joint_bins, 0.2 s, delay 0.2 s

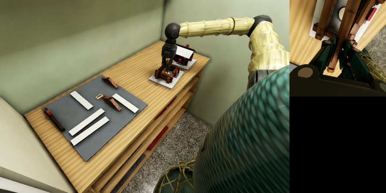R joints 160 85 19 127 -87 -87 123, 523 -472 135, 1 0 -100, -100 -8 -1, 19. Torso joints 654. Base. Camera 285 261 639, 33 -61 -73, -87 -50 3

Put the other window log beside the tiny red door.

100 143 161 129 119 116 129 25 127 128 128 128
